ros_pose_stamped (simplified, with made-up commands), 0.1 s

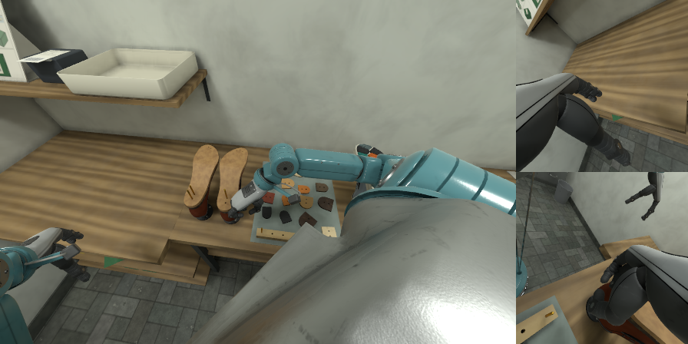R 318 -194 133, 1 2 -100, 41 91 2, 6, tips 17 32 106, 18 62 108, 6 44 74. L 482 183 187, 0 0 -100, -100 0 0, 96, tips 15 12 123, 21 -106 124, 4 -106 125. Base. Head -42 49. Camera 109 -53 628, 48 -44 -76, -67 -74 0
right_pose: {position: {x: 0.3184, y: -0.1937, z: 0.1326}, orientation: {x: 0.210, y: 0.978, z: 0.011, w: 0.003}}
right_gripper: {position: 0.0060}
right_thumb: {thumb_x: 0.0173, thumb_y: 0.0319, thumb_z: 0.1063}
right_index: {index_x: 0.0182, index_y: 0.0621, index_z: 0.1076}
right_middle: {middle_x: 0.0061, middle_y: 0.0435, middle_z: 0.0738}
left_pose: {position: {x: 0.4820, y: 0.1833, z: 0.1869}, orientation: {x: 0.707, y: -0.707, z: 0.000, w: 0.000}}
left_gripper: {position: 0.0960}
left_thumb: {thumb_x: 0.0151, thumb_y: 0.0120, thumb_z: 0.1231}
left_index: {index_x: 0.0212, index_y: -0.1057, index_z: 0.1242}
left_middle: {middle_x: 0.0041, middle_y: -0.1062, middle_z: 0.1253}
base: {forward: 0.0000, left: 0.0000, turn_left: 0.000}
head: {pan: -0.739, tilt: 0.859}

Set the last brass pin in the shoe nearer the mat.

right_pose: {position: {x: 0.2915, y: -0.2129, z: 0.0976}, orientation: {x: 0.115, y: 0.993, z: 0.001, w: 0.002}}
right_gripper: {position: 0.0063}
right_thumb: {thumb_x: 0.0173, thumb_y: 0.0318, thumb_z: 0.1063}
right_index: {index_x: 0.0181, index_y: 0.0620, index_z: 0.1075}
right_middle: {middle_x: 0.0058, middle_y: 0.0438, middle_z: 0.0737}
left_pose: {position: {x: 0.4823, y: 0.1835, z: 0.1866}, orientation: {x: 0.707, y: -0.707, z: 0.000, w: 0.000}}
base: {forward: 0.0001, left: 0.0000, turn_left: 0.000}
head: {pan: -0.737, tilt: 0.859}
